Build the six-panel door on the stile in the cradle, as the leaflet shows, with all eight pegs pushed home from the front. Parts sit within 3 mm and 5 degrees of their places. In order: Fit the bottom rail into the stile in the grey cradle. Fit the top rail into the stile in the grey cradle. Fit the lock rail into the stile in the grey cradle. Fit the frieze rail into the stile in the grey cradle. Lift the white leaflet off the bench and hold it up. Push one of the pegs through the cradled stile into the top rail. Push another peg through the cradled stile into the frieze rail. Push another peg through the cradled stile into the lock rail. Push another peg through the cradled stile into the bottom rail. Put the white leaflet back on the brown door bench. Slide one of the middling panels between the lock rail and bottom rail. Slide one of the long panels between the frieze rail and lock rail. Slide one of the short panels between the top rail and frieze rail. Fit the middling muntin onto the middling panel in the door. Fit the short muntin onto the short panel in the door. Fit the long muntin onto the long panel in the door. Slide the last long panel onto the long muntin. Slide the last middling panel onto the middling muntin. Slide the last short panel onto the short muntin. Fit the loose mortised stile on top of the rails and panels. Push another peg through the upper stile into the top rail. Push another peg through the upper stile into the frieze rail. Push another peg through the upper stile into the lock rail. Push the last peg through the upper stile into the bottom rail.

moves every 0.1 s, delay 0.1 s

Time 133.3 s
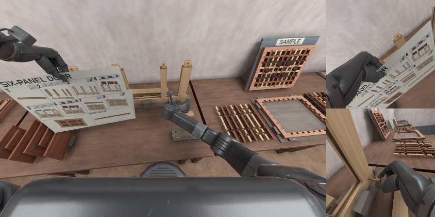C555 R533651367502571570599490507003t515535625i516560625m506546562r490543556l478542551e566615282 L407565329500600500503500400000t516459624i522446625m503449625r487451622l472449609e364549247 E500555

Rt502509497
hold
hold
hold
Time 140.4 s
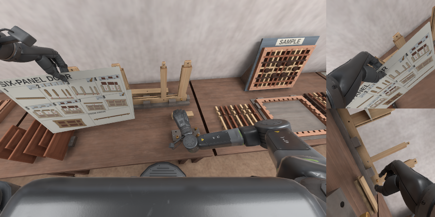C555 R523645339514565575448440561015t515526625i515567626m507544574r490540566l479539560e601594287 L407565329501600500503500400000t515460624i521446625m506449625r487452621l472449609e364549247 E500555

R502496487499487485500
R503495487499487485500
R503495486499488485500
R504495486499488485500
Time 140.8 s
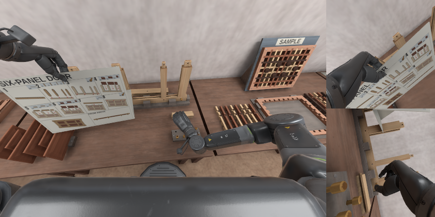C555 R524643333514562577424457548015t515526625i515567626m507544574r490540566l479539560e606586288 L407565329501600500503500400000t515460624i521446625m506449625r487452621l472449609e364549247 E500555

R504494485499487484500
R505493485499487484500e510478503
R506492484499488484500e510481500 Lt499475489i499513494r502505497
R506492484499488485500e513485494
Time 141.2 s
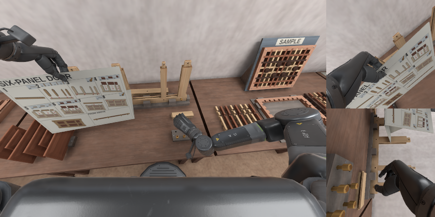C555 R526640328514560579410474535015t515526625i515567626m507544574r490540566l479539560e610579289 L407565329500600500503500400000t515460624i521446625m506449625r487452621l472449609e364549248 E500555

R507491482499488485500e515487490
R508490481499488485500e515487489
R507500482499490488500e511494490
R506518487
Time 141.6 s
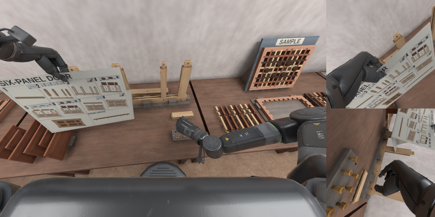C555 R528636321513558581402495520015t515526625i515567626m507544574r490540566l479539560e616573286 L407565329500600500503500400000t516460625i522446625m506449625r488452621l472449609e364549247 E500555

R504524492500499498500
R502515496
hold
hold
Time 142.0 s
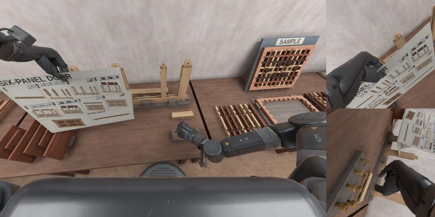C555 R530642317513557581401500515015t515526625i515567626m507544574r490540566l479539560e617576283 L407565329500600500503500400000t516460625i522446625m506449625r488452621l472449609e364549248 E500555

Li499512495r500504497
hold
hold
hold
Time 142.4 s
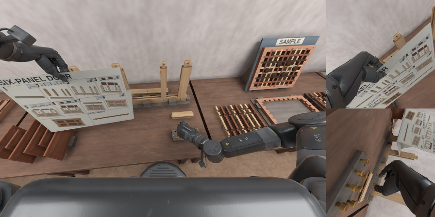C555 R530642317513557581401500515015t515526625i515567626m507544574r490540566l479539560e617576283 L407565329500600500503500400000t516460625i522446625m506449625r488451620l472449609e364549248 E500555

R501509500500500501500
R502517500500500502500
R501524500
R501525500
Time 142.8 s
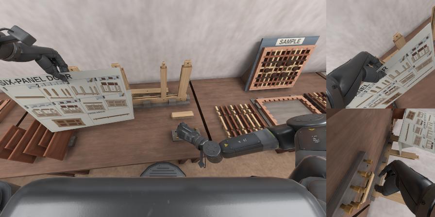C555 R530646317512557581401499515015t515526625i515567626m507544574r490540566l479539560e616578282 L407565329500600500503500400000t516460625i522446625m506449625r487451620l472449609e364549248 E500555

R500523500e493511502 Lt499475489r501503498
R500518500e494508502 Le500497498
R500511500e496504502
hold
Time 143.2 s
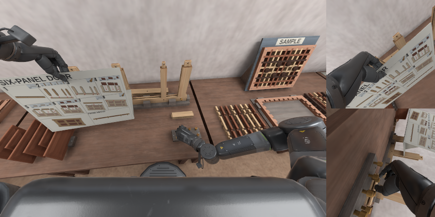C555 R530654317512557581401499515015t515526625i515567626m507544574r490540566l479539560e614582282 L407565329500600500503500400000t516460625i523446625m506449625r488451620l472449609e364549247 E500555

hold
hold
hold
hold
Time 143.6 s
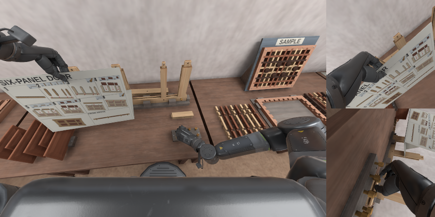C555 R530655317512557581401499515015t515526625i515567626m507544574r490540566l479539560e613583283 L407565329500600500503500400000t516460624i523446625m506449625r488451620l472449609e364548247 E500555

hold
R501500499
R501500499500500499500t500505500i500496500
Rt500507500i500494500
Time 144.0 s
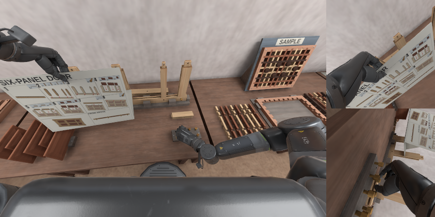C555 R530655317512557581401499515015t515526625i515567626m507544574r490540566l479539560e614583283 L407565329500600500503500400000t516460624i523446625m506449625r488451620l472449609e364548247 E500555

Ri500494500 Lt500475489r500503499
R500501500t500506500i500494500
Rt500505500i500494500
Rt500501499i500497499
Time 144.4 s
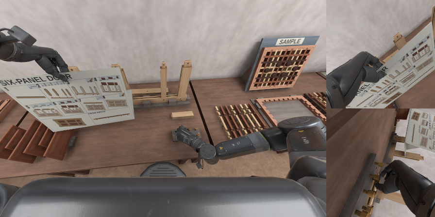C555 R530655317512557581401499515005t515533625i515561626m507544574r490540566l479539560e614583283 L407565329500600500503500400000t516460624i523446625m506449625r487451621l472449609e364548247 E500555

Rt501505498i501494498l500500499
Rt502510496i502490496m500500497r500500497l501500497
Rt501510497
Rm500500497r500500497l501501497
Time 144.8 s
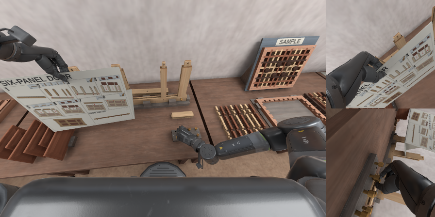C555 R530655317512557581401499515003t515534624i516559626m507544573r490540565l479539558e613583283 L407565329500600500503500400000t516460624i523446625m506449625r487451621l472449609e364548247 E500555

Rm500500497r500500497l501500497
Rm500500497l500500498
Rm500500497r500500497l500500498
hold
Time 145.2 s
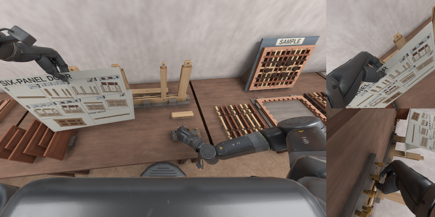C555 R530655317512557581401499515003t515534624i516559625m507544568r491540560l479539554e613583283 L407565329500600500503500400000t516460624i523446625m506449625r487451621l472449609e364548247 E500555

Rm500500497r499500497l500501498
hold
R500498500m500500497r500501498l500501498
R500493500
R501486500m500501498r500501499l500501499
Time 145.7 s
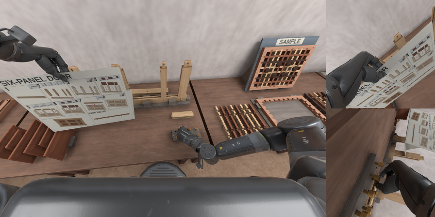C555 R530654317512557581401499515003t515534624i516559625m507544565r490540558l479540552e613583283 L407565329500600500503500400000t516460624i523446625m506449625r487451621l472449609e364548247 E500555

R501481499
R500475499
R500467500m500500499r500502499l500501500e508481502
R500470506500501501500
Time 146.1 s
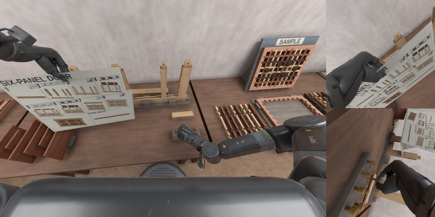C555 R530647316512557581401499515004t515534624i516559625m507545563r490541557l478541551e616579282 L407565329500600500503500400000t516460624i523446625m506449625r487451621l472449609e364548247 E500555

R500484516500504504500
R500498520501507508500
R500504518501510513500
R499505512501512515500
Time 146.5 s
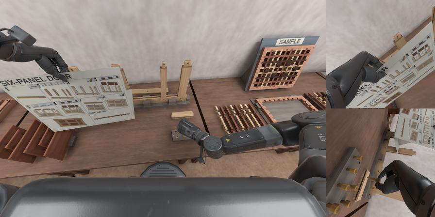C555 R530639322513558581402494520003t515534624i516559625m507545563r490543556l478542551e617575283 L407565329500600500503500400000t516460624i523446625m506449625r487451621l472449609e364548247 E500555

R499505510501513516500e493517498
R498505509501513516500
R498505509501513515500
R498504509501513515500
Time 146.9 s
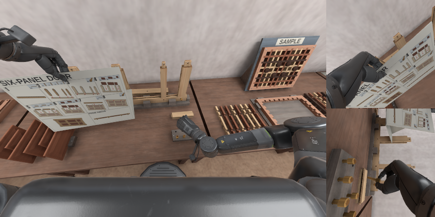C555 R529640326514560579411473537003t515534624i516559625m507545563r490543556l478542551e615582282 L407565329500600500503500400000t516460624i523446625m506449625r487451621l472449609e364548247 E500555

R498504508501512516500
R498504508500512516500
R498504508500513516500
R498503508500513516500e488514500
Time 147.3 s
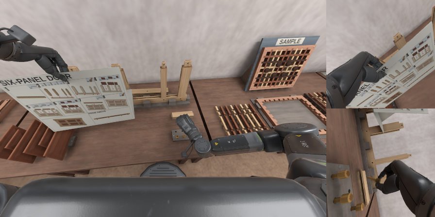C555 R528642330514563576427455551003t515534624i516559625m507545563r490543556l478542551e612589280 L407565329500600500503500400000t516460624i523446625m506449625r487451621l472449609e364548247 E500555

R498503508500513516500
R497502508500512515500 Lt499475489i498513494
R497503508500512515500
R497503508499512516500
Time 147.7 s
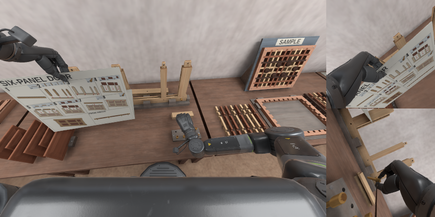C555 R527643333513567573449441563003t515534624i516559625m507545563r490543556l478542551e607595280 L407565329500600500503500400000t516460624i523446625m506449625r487451621l472449609e364548247 E500555

R497503507499512516500
R497502507499513516500
R497502507499513515500e486512501
R497502508499512515500
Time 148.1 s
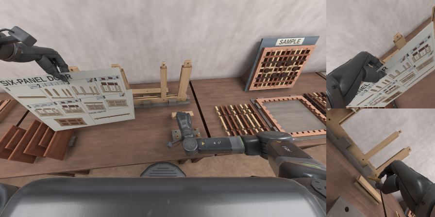C555 R525644336510571570476433571003t515534624i516559625m507545563r490543556l478542551e602601278 L407565329500600500503500400000t516460625i523446625m506449625r487451621l472449609e364548247 E500555

R497502508499512515500
R496502507499512516500
R496502507498513516500
R496501507498513516500
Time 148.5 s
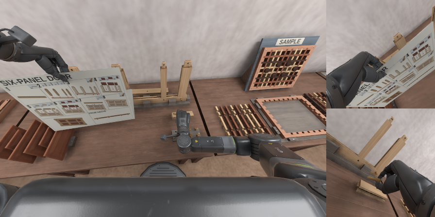C555 R524645339506574567503433574003t515534624i516559625m507545563r490543556l478542551e596606278 L407565329500600500503500400000t516460625i523446625m506449625r487451621l472449609e364548247 E500555

R496501507498512515500e485509500
R496501507498512515500e485508501
R496501507498512515500e485509500
R495501507498513516500e483510498
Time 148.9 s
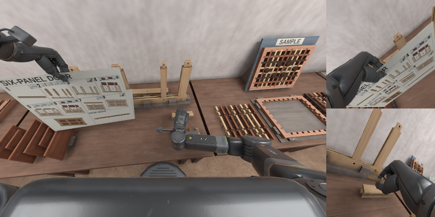C555 R522645342501577564531439573003t515534624i516559625m507545563r490543556l478542551e590610277 L407565329500600500503500400000t516460625i523446625m506449625r487451621l472449609e364548247 E500555

R495500507498513516500e483509499
R495501507497513515500
R495501507497513515500
R495500507497513515500
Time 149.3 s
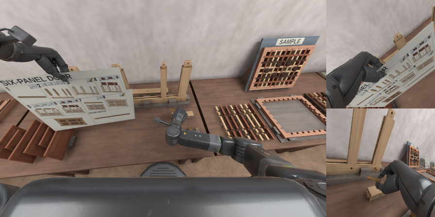C555 R519645345495579562556451567003t515534624i516559625m507545563r490543556l478542551e583614277 L407565329500600500503500400000t516460625i523446625m506449625r487451621l472449609e364548247 E500555

R494500507497513515500
R494500507497513515500
R493500507497513514500
R493500507497513514500e480503502
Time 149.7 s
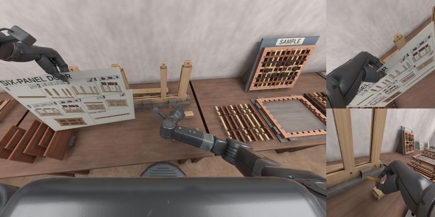C555 R516645348489580559577468556003t515534624i516559625m507545563r490543556l478542551e575617276 L407565329500600500503500400000t516460625i523446625m506449625r487451621l472449609e364548247 E500555

R492499507497514515500
R492499508497514514500
R491500507496514514500
R494499506497511511500
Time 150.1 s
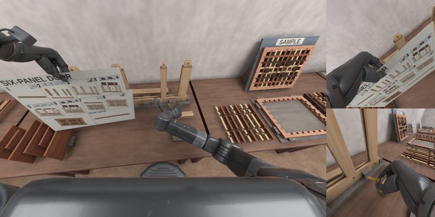C555 R513645350485580558589486543003t515534624i516559625m507545563r490543556l478542551e566619276 L407565329500600500503500400000t516460625i523446625m506449625r487451621l472449609e364548247 E500555

R497500503
Rt502508498
hold
hold
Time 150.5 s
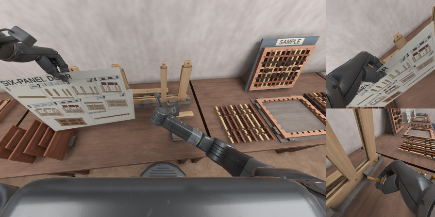C555 R511645352482580558595498532003t515534624i516559625m507545563r490543556l478542551e561619276 L407565329500600500503500400000t516460625i523446625m506449625r487450621l472449609e364548247 E500555

R497500503498506505500
R492499507497512511500
R487499509496515513500
R486503511496514512500e474494509
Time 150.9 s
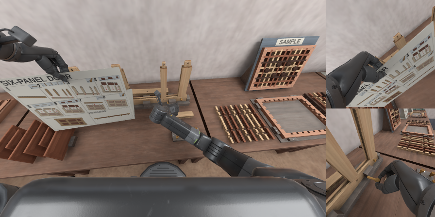C555 R509644353482580557596503527004t516533624i516559625m507545563r490543556l478542551e557619277 L407565329500600500503500400000t516460625i523446625m506449625r487451621l472449609e364548247 E500555

R485514517497509508500e483487518
R487523522e490482524
R493518516500501501500e495487518
R498508507
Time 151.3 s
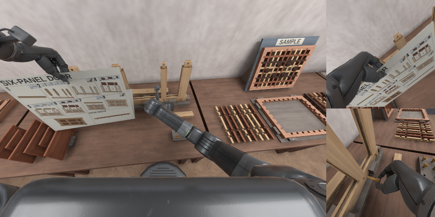C555 R503648359480580557598517510004t516533624i516559625m507545563r490543556l478542551e548614283 L407565329500600500503500400000t516460625i523446625m506449625r487450621l472449609e364548247 E500555

hold
hold
hold
Lt500475489i497514494r501504498
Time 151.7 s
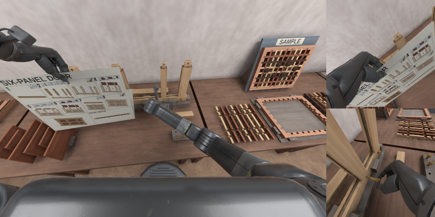C555 R502651362480580557598518510004t516533624i516559625m507545563r490543556l478542551e548613285 L407565329500600500503500400000t516460625i523446625m506449625r487450621l472449609e364548247 E500555

hold
Rt500509498
hold
Li499515493
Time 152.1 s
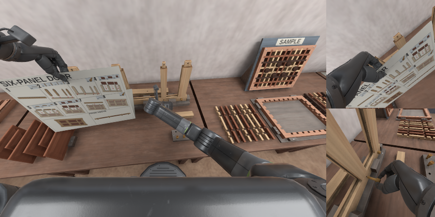C555 R502651362480580557598518510004t516533624i516559625m507545563r490543556l478542551e548613285 L407565329501600500503500400000t516460624i521446625m506449625r487451621l472449609e364548247 E500555

hold
R501501500499499500500
R501501501498496500500
R501501502498496500500 Li497514494r501503499
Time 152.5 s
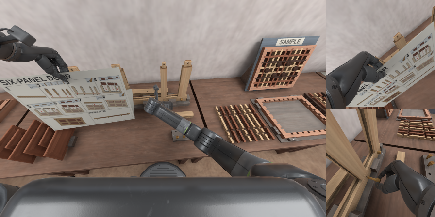C555 R502651362480580556598518510004t515534625i516559625m507545563r490543556l478542551e548613285 L407565329500600500503500400000t516460625i522446625m506449625r487451621l472449609e364548247 E500555

R501501503e504496505
R500501504e502495507
R501500505e500496505 Lt501475489i500516492
hold
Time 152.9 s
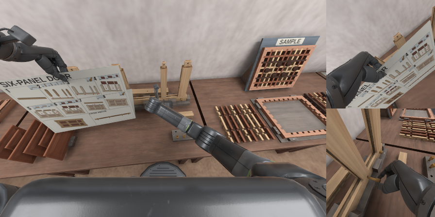C555 R502651364478581554598518514004t515534625i516559625m507545563r490543556l478542551e549612287 L407565329500600500503500400000t516460624i519446625m506449625r488451621l472449609e364548247 E500555

R501500501
Li498514494
hold
hold
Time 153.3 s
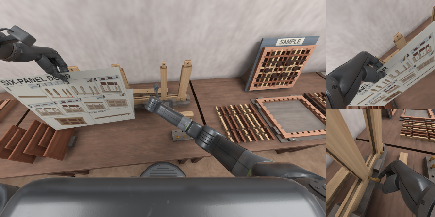C555 R502651364478581554598518514004t515534625i516559625m507545563r490543556l478542551e549611287 L407565329500600500503500400000t516460625i522447625m506449625r488451621l472449609e364548247 E500555

hold
hold
hold
R500501505t502514496i502487496
R500501510t502516495i502485495e497491509
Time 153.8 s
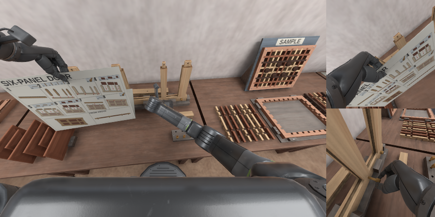C555 R502651364478581554598518514004t515534625i516559625m507545563r490543556l478542551e549611287 L407565329500600500503500400000t516460625i522447625m506449625r488451621l472449609e364548247 E500555

R499500514i502484494e497488513
R500500514e497488513
R500501513e496490511
R500500511e496490509
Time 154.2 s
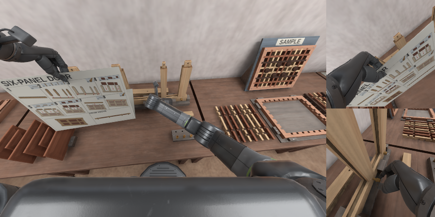C555 R501651369478581554598518513003t516534624i516559625m507545562r490543556l478542551e548607291 L407565329500600500503500400000t516460625i522447625m506449625r488451621l472449609e364548247 E500555

Re497494506
R501500502
hold
hold
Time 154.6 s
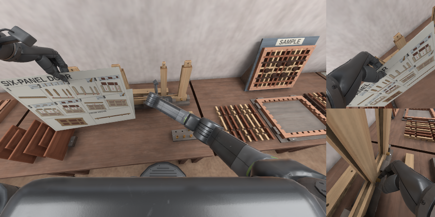C555 R501651372478581554598518513003t515534624i516559625m507545562r490543556l478542551e547605294 L407565329500600500503500400000t516460625i522447625m506449625r488451621l472449609e364548247 E500555

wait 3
R501500500
Rt501512496i502488496e502498503
Rt501504499i501496499
Rt500499500i500501500
R501501499t500499500i500501500
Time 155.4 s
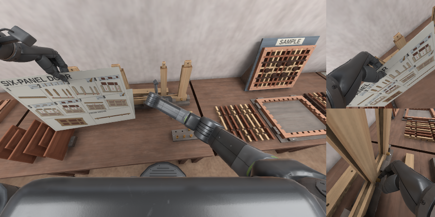C555 R501651372478581554598518513003t515534624i516559626m507545562r490543556l478542551e547604294 L407565329500600500503500400000t516460625i522447625m506449625r488451621l472449609e364548247 E500555

Rt500498500i499501500
Rt500498500i499502500
Rt500496500i499504500m500500502r500499501l500499501
Rr500499502l500500503
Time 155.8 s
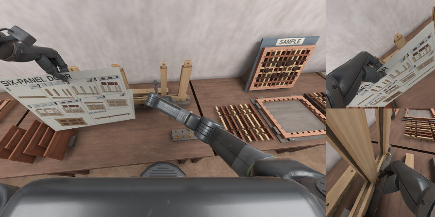C555 R501651372478581554598518514006t515532625i515561626m507545562r490543556l478542551e547605294 L407565329500600500503500400000t516460625i522447625m506449625r488451621l472449609e364548247 E500555

Ri500502500m500499507r500498506l500499504
Rm499499504r500499504l501498506
Rm499499507r500497504
Rm500500505r500498503l500500502
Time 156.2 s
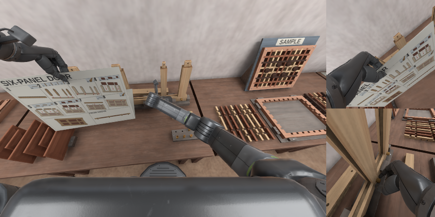C555 R501651372478581554598518514011t515529625i515565626m507544568r490541561l478540556e547605294 L407565329500600500503500400000t516460625i522447625m506449625r488451621l472449609e364548247 E500555

R501500500m500500505r500499503l500500502
hold
Rr500501502
hold
hold
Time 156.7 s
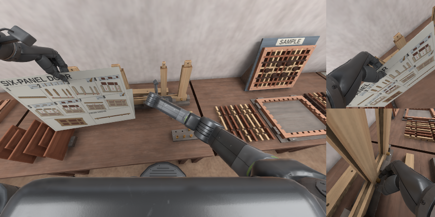C555 R501651372478581554598518513011t515529625i515565626m506543574r490539565l478540559e547604294 L407565329500600500503500400000t516460625i522447625m506449625r488451621l472449609e364548247 E500555

R504490492
R507479485t500499500i500501500
R510474481501498498500t500497500i500503500
R510476483502495496500e522501500
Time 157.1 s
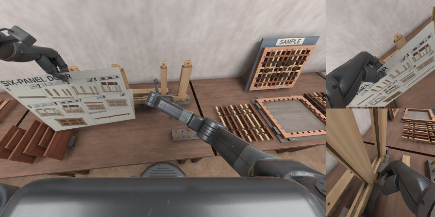C555 R502645368478581554597518514012t515528625i515566626m506543574r490540566l478540559e551605294 L407565329500600500503500400000t516460625i522447625m506449625r488451621l472449609e364548247 E500555

R511484488504490493500e524499501
R512494494506487490500e525499500
R514501496506486488500
R514503496506486488500
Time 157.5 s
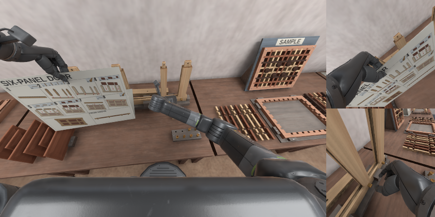C555 R507640364479580556596505529015t515526625i515568626m506544574r490540566l478540559e560606294 L407565329500600500503500400000t516460625i522447625m506449625r488451621l472449609e364548247 E500555

R514503496507486488500
R513504495507487488500
R513504495507487488500
R513504495507487487500
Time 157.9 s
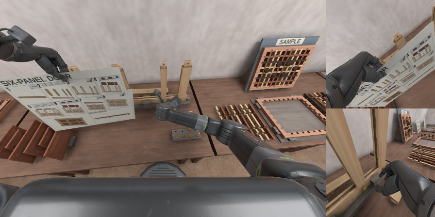C555 R512641362482578560588485546015t515526625i515568626m506544574r490540566l478540559e570605293 L407565329500600500503500400000t516460625i522447625m506449625r488451621l472449609e364548247 E500555

R513504494507487487500e521494499
R512504493507488487500e520493499 Lt499474489
R512504493507488487500
R510504492507488486500
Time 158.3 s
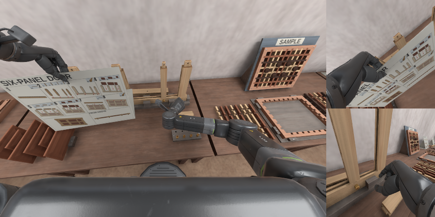C555 R517642360485575565573465558015t515526625i515568626m506544574r490540566l478540559e579603292 L407565329500600500503500400000t516460625i522446625m506449625r488451621l472449609e364548247 E500555

R510503491507488486500
R509502491507489486500
R509502490507489486500
R508503490506489486500e513492500
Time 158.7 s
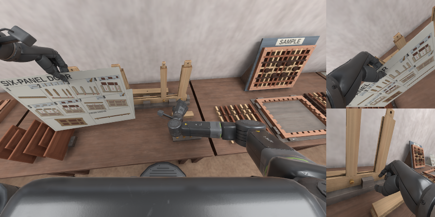C555 R520643358488571569556448564015t515526625i515568626m506544574r490540566l478540559e586601290 L407565329500600500503500400000t516460625i522446625m506449625r488451621l472449609e364548247 E500555

R508503489506489485500e513491501
R507502488506489485500
R506501487506490485500
R506501487507490485500
